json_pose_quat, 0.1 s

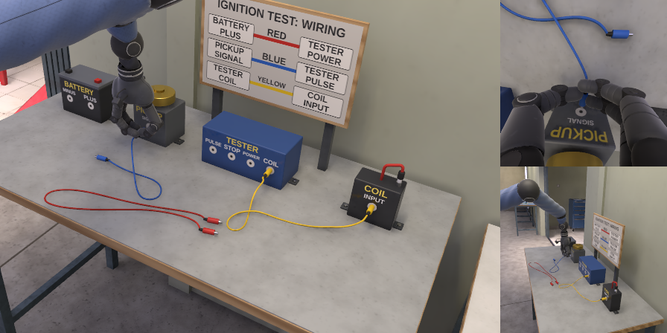R 531 -775 52, 8 -7 -99, 64 77 0, 0, tips 0 -12 159, 15 0 158, -15 14 162. Base. Camera -716 -642 778, 79 -29 -55, -30 -95 8
{"arm": {"position": [0.531, -0.775, 0.052], "rotation": [0.051, 0.341, 0.938, -0.021], "gripper": 0.000, "thumb": [0.000, -0.012, 0.159], "index": [0.015, 0.000, 0.158], "middle": [-0.015, 0.014, 0.162]}, "base": [0.000, 0.000, 0.000]}

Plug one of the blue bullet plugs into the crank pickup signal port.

{"arm": {"position": [0.535, -0.780, 0.054], "rotation": [0.051, 0.331, 0.942, -0.019], "thumb": [0.000, -0.005, 0.155], "index": [0.015, -0.002, 0.157], "middle": [-0.015, 0.003, 0.156]}}
